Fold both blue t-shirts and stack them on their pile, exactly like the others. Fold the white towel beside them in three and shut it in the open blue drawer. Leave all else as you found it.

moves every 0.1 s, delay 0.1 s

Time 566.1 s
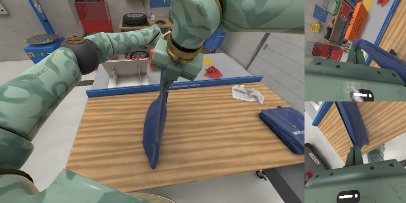C546 R509556328485593534594524476003e584506282 L512568430525547585525581448004e451536329 E517546

hold
hold
hold
hold
hold
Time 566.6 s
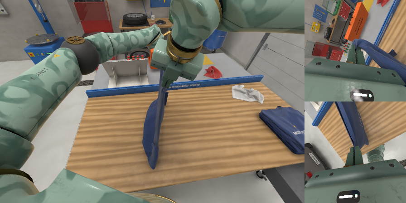C546 R509556328485593534594524476003e584506282 L512568430525547585525581447004e451536329 E517546

B502494500
B505483500
B508469500
B511457500
B514448501
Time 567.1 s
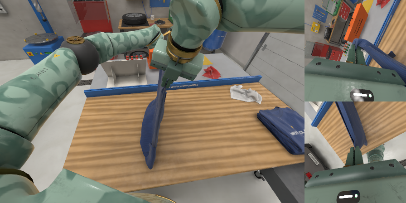C546 R509556328486593534594524476003e586506282 L513568430525547585526581447004e453536329 E517546

B516443501
L500499500501500500500 B516442500
B515446500
B513453501
B510463501
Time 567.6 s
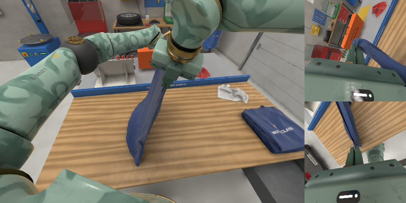C546 R509556328485593534594525476003e584506282 L512568430525547585525582448004e450536329 E517546

B507476500
hold
hold
hold
hold
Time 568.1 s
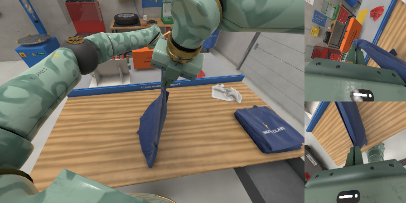C546 R509556328485593534594525476003e584506282 L512568430525547585525582448004e450536329 E517546

hold
hold
hold
hold
hold
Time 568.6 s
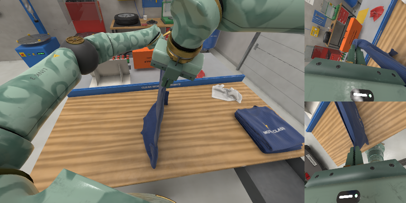C546 R509556328485593534594525476003e584506282 L512568430525547585525582448004e450536329 E517546

hold
L501499499
hold
hold
hold
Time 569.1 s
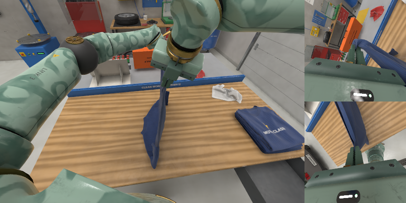C546 R509556328485593534594524476003e584506282 L512568430525547585525582448004e450536329 E517546

hold
R500502499 L501502500
R500508499e500509501 L501508500e500510501
R500515499e501517501 L500515500e499519501
R500521500e501523502 L499521500e498524502
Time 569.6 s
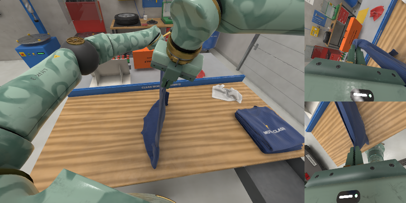C546 R509557328485593534594524476003e584507282 L513569430525547585525581448004e451536330 E517546

R500525500e501524503 L500525500e498525502
R500525499e501524503 L500525500e499525502
R500521499e501522502 L500521500e499523502
R500519499e501521502 L500519499e498522502
R500517499e501519502 L500518500e498520502
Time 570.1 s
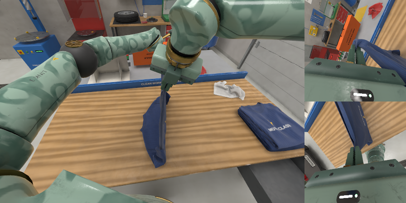C546 R509559327485593534594524476003e584509283 L512571429525547585525581448004e449539329 E517546

R500516499e501518502 L500517500e498519502
R500517499e501519502 L500517500e498519502
R500518499e501520502 L500518500e498520503
R500519499e501521502 L500519500e497522503
R500521499e501522503 L500521499e497524503
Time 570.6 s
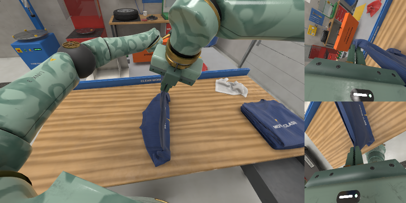C546 R508558326485593534594524476003e584508282 L512571428525547585525581448004e448539329 E517546

R499519499e501520503 L500518500e497521503
R499517499e501519503 L499516500e497520503
R500513498e501517502 L499512499e496518503
R500507498e501511501 L500506499e497513503
Re500505500 L500501499e498507501
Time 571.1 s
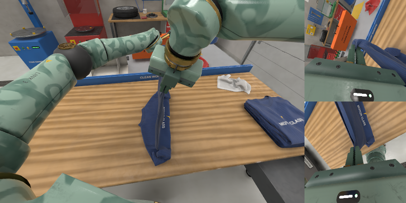C546 R508558324485593535594524476003e584508282 L511570426525547585525581448004e445539329 E517546

hold
hold
hold
hold
hold
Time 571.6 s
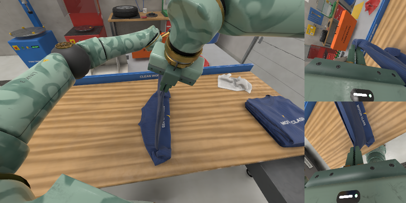C546 R508556323485593534594524476003e584507281 L511568425525547585525581448004e444539329 E517546

R500499499
hold
B502494500
B505482500
B509467500
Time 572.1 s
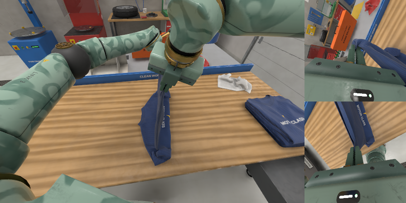C546 R508556323485593534594524476003e585507281 L511568425525547585525581448004e445539329 E517546

B512455500
L506499499 B514448500
B515445500
B515446501
B514452501
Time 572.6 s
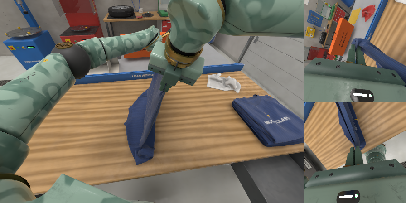C546 R508556323485593534594525476003e584507281 L511568425525547585525582448004e444539329 E517546

B511462500
B507475500
L496499500 B503489500
hold
hold
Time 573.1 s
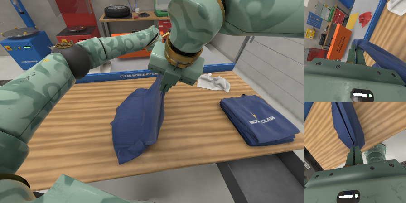C546 R507556323484593534594525476003e583507281 L510568425524547585525582448004e443539329 E517546

hold
hold
hold
hold
hold
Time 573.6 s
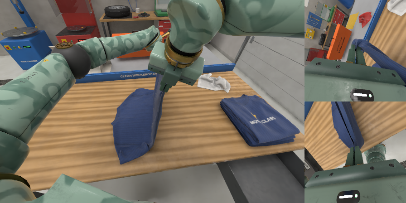C546 R508556323485593534594524476003e584507281 L511568425525547585525581448004e444539329 E517546

hold
hold
hold
hold
hold
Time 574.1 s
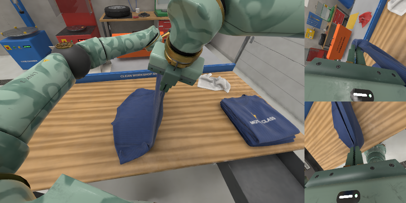C546 R508556323485593534594524476003e584507281 L511568425525547585525581448004e444539329 E517546

L500499499
R500500499
R500503499e500504501 L500503500e500505501
R500510500e501511502 L500510500e499513502
R500517500e501518504 L500518501e498520503
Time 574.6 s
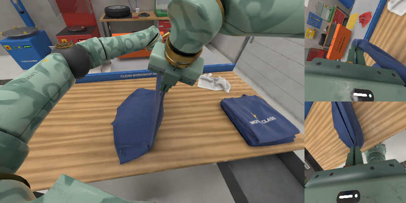C546 R508556323485593534594524476003e584507281 L511568425525547585525581448004e444539329 E517546

R500522500e502522505 L500523501e498524504
R500524500e502523505 L500525501e497525504
R500524499e502524505 L500525500500500500500e497525504
R500522499499500500500e502523505 L500522500e497524505
R500520499e501521505 L500520500e496523505
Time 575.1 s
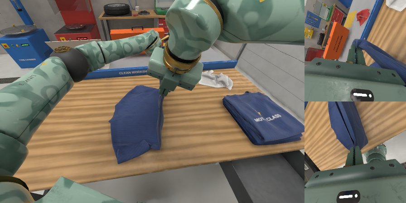C546 R507558321485593534594524476003e584509281 L510571423525547585525581448004e442542328 E517546

R500520499e502522505 L500521500e496524505
R500520499e502522505 L499520500e496524505
R500520499e502521505 L500520499e496523505
R500520499e502521505 L500519500e497523505
R499518499e501520505 L500517500e497522505
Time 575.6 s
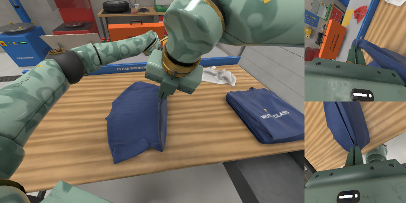C546 R506558317485593534594524475003e584509280 L509571419525547585525581447004e439543327 E517546

R499518499e501519505 L500517499e496522505
R499516498e502519505 L500515499e496521505
R500511498501500500500e502516504 L500510499501500500500e496519506
Re501509502 Le497512504
L499499499
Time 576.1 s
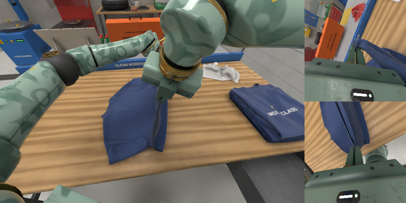C546 R504557313485593534594524476003e583508279 L508569415525547585525581448004e435543326 E517546

hold
hold
hold
hold
hold
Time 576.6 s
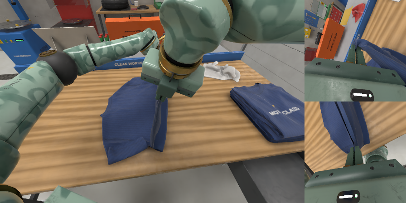C546 R504555313485593535594524475003e583508279 L507567414525547585525581448004e434543326 E517546

hold
B501498500
B503490500
B507476499
B511461499
B514451499
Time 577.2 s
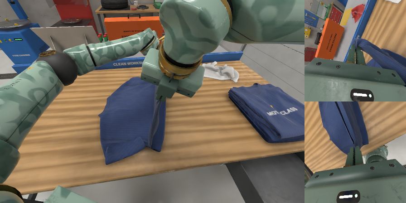C546 R505556313486593534594524475003e585508279 L508567414525547585526581448004e436543326 E517546

R503500499 B515446499
B515448499
B513454499
B510464499
B506478499
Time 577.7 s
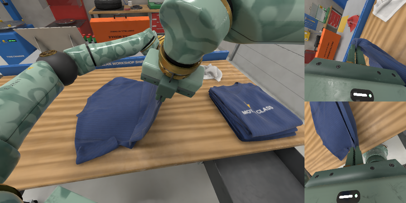C546 R504556313485593534594525476003e583508279 L507567414525547585525582448004e434543326 E517546

hold
hold
hold
hold
hold
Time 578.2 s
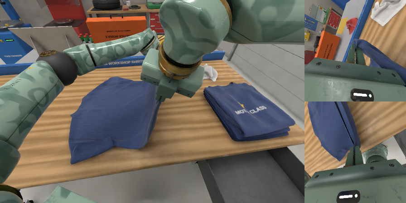C546 R504556313485593534594524476003e584508279 L508567414525547585525581448004e435543326 E517546

hold
hold
hold
hold
L500499499
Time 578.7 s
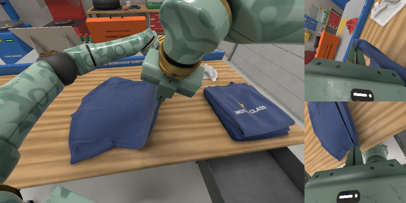C546 R504556313485593534594524476003e583508279 L507567414525547585525581448004e435543326 E517546

hold
hold
hold
hold
E509500
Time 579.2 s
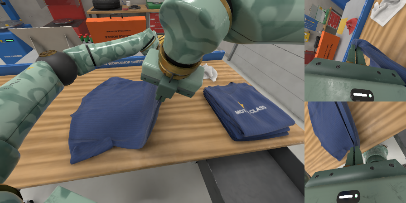C546 R504556313485593534594524476003e583508279 L507567414525547585525581448004e434543326 E517546

E532500
E562500
E585500
E589500
E570500
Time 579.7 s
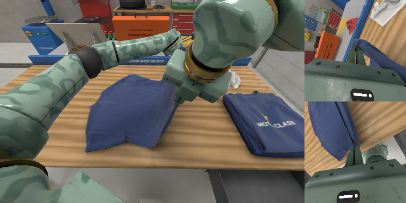C546 R521556310492593537587524457003e591508261 L545567409542547578514581444004e455543337 E529546

hold
hold
hold
hold
hold
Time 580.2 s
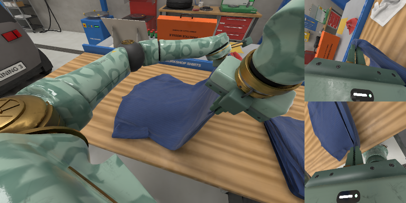C546 R539556302502593538574524437003e595508238 L586567392559547566500581442004e482543345 E543546

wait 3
R497499499 L498499499 B501499500
R495499498 L495499499 B503498500
R494499498 L493499499 B505497499
R492500498 L492500499 B506497499
R490500497 L490500499 B508496499
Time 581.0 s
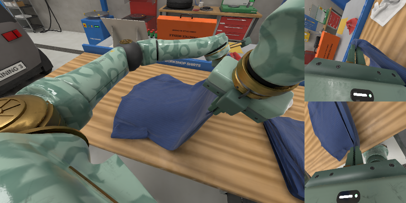C546 R537556302502593538574524437003e594507238 L584567392559547565500581442004e479543345 E543546

R488499497500499500500 L488499498e488495504 B509495499
R488499497 L487499498e487492504 B510494499
R486499496 L486499497e486492504 B511493498
R484499495 L484500497500499500500e485492504 B512492498
R484500496 L483500497e484491504 B513492498
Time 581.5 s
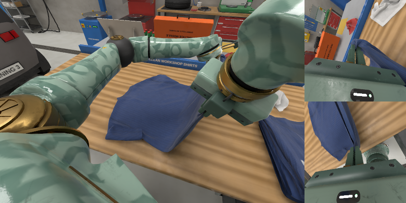C546 R530556300501593538574524438003e591507241 L577568391559547566500582442004e472541348 E543546

R484500496500499500500 L482499497e483490504 B513492499
R483499496 L482499497e483490503 B514492498
R482499495 L481499496e483488502 B514492498
R483499495 L481499496501499500500e483489502 B514492498
R483499495 L481500497e484488501 B514492498
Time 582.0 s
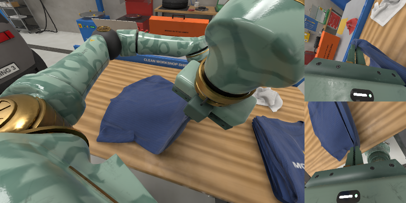C546 R521556298501593537575524438003e585505245 L567567389559546566501582442004e463535349 E543546

R483499495500499500500 L483500497e485487500 B514492498
R484499496 L484498497e486485499 B513492499
R484500495 L483500497e487487499 B512492499
R485499496 L485499497500499500500e488489499 B511493498
R487499496500499501500 L487499497e490489498 B510494498
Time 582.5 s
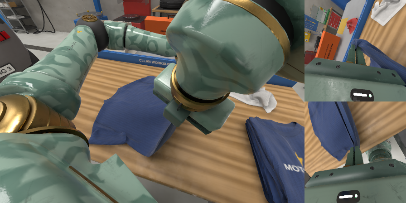C546 R513556296501593538575524439003e579504249 L558568387558546567501582442004e454528349 E543546

R489499497 L488499497e491487498 B509495499
R490500496 L489498497e493487497 B508495499
R492500497 L491501498e495489498 B507496499
R494499498 L494498499e498487496 B505497500
R495500498 L496500499 B503498500
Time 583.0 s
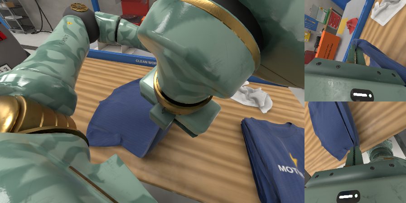C546 R508556295500593537575524439003e576503251 L552568386558546567501582442004e450522348 E543546

L497498499
hold
hold
hold
hold
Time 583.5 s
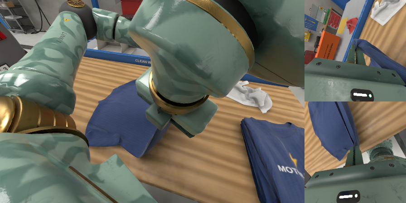C546 R507555295500593537575524439003e575503251 L551567386558547567501582442004e450520348 E543546

L500499499
hold
hold
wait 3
R508508495499500501500 L507507497499499501500e512498500
R516518492498499502500 L515515494498499502500e523498500
